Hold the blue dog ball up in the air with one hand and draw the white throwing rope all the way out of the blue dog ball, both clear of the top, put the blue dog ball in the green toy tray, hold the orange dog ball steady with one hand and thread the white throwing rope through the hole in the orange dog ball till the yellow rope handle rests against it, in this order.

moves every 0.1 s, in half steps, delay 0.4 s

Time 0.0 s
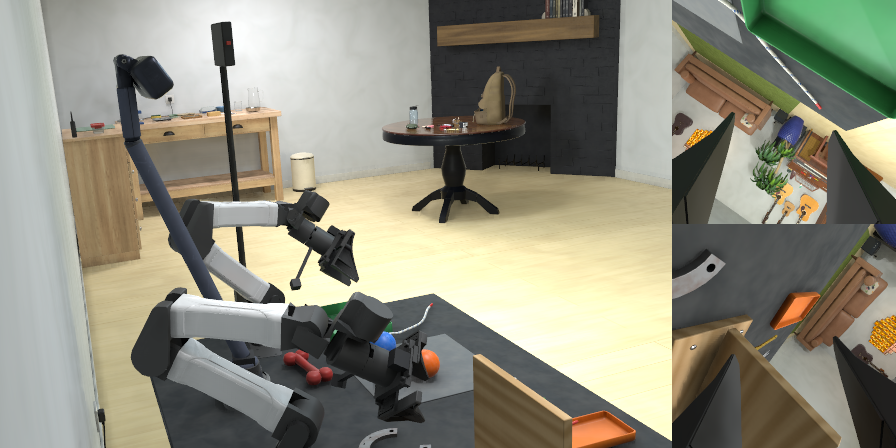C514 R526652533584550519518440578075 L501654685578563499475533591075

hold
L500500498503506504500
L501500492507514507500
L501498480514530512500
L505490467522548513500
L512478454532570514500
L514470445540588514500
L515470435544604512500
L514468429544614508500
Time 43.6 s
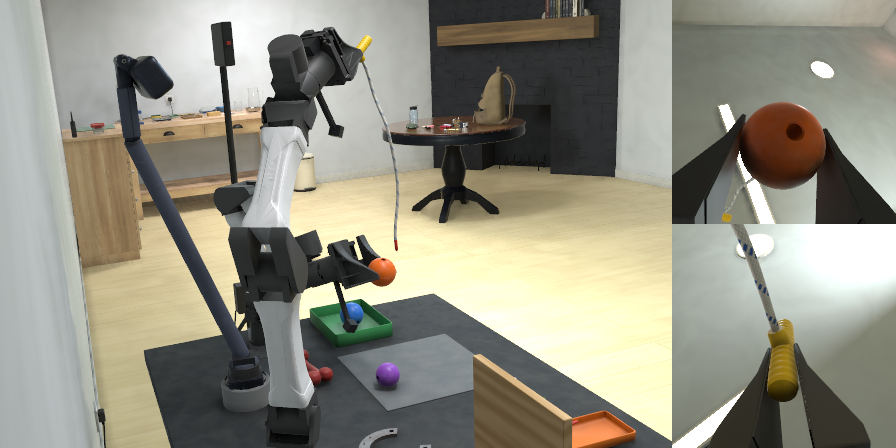C514 R506506598551445566421500561017 L521623612578465449556505582059

R482498503
R484498502506504499500
R484498500
R485494494
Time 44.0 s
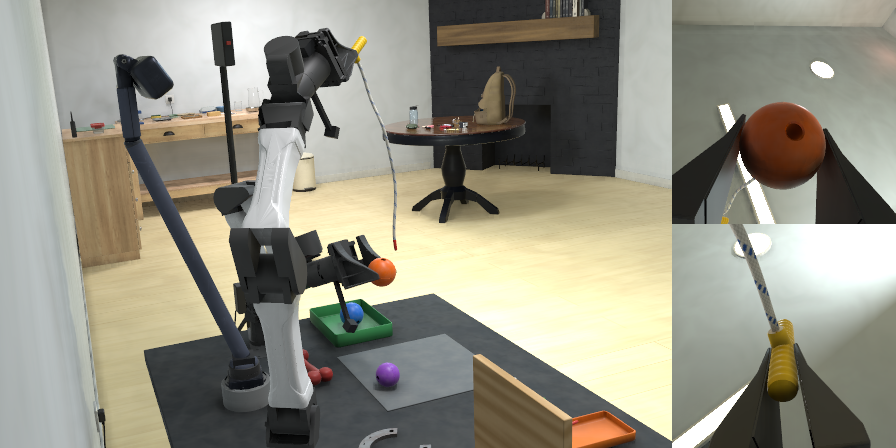C514 R504506598550445567420500560017 L521623612578465449556505582059

R487490492
R490488487
R494488485
hold
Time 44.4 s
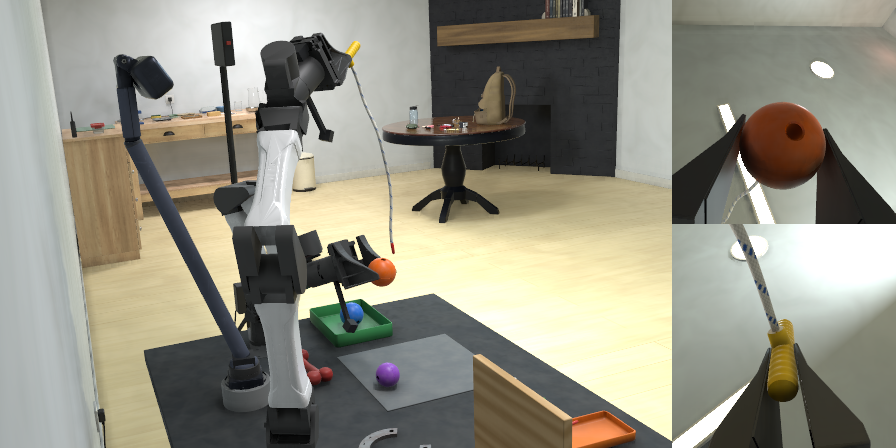C514 R501508601550445567420501560017 L521623612578465449556505582059

hold
hold
hold
hold
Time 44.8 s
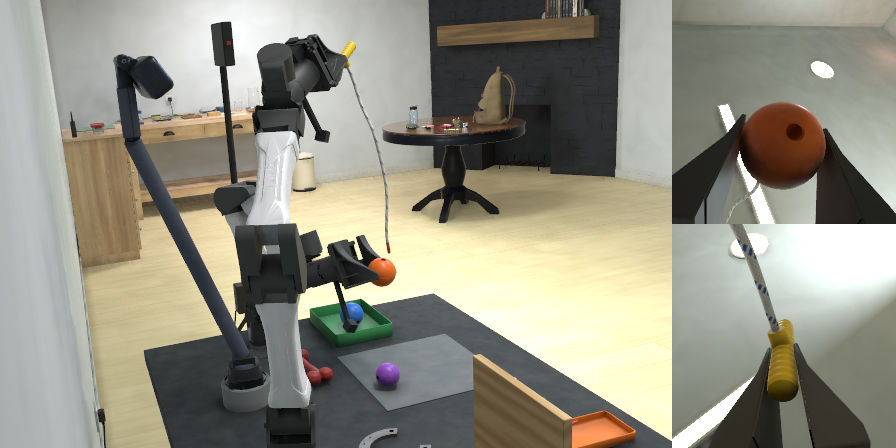C514 R499509602550445566420500560017 L521623612578465449556505582059

hold
hold
hold
hold
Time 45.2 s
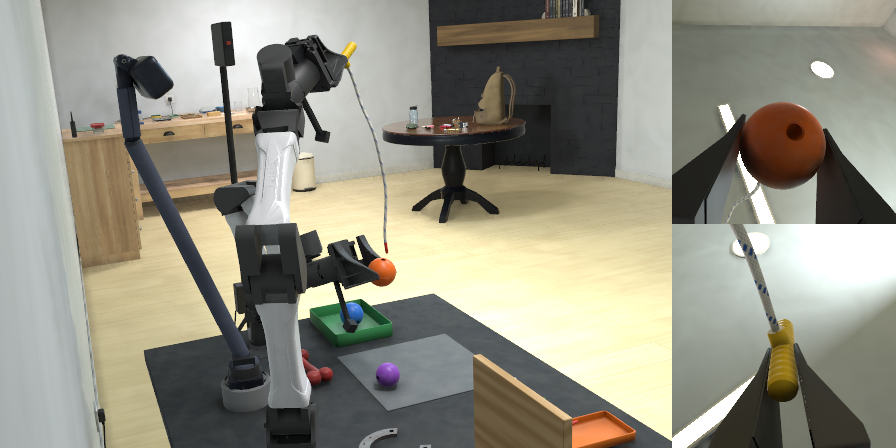C514 R499509602551444566421500561017 L521623612578465449556505582059

hold
hold
hold
hold
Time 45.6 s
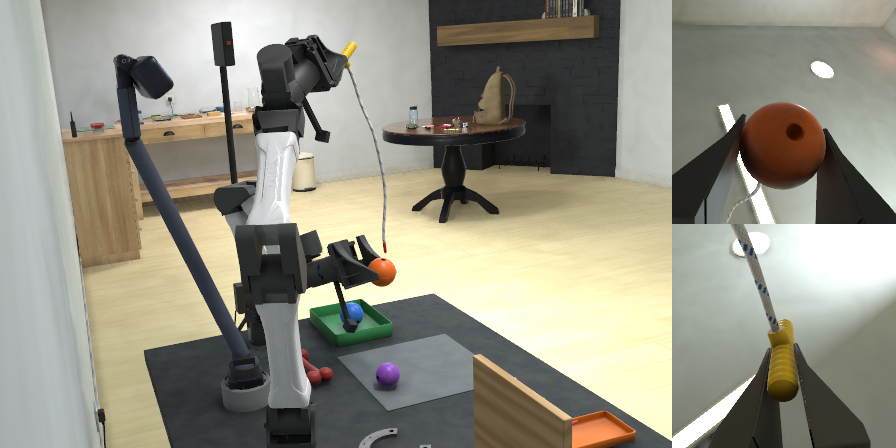C514 R499509602551444566421500561017 L521623612578465449556505582059

hold
hold
hold
hold
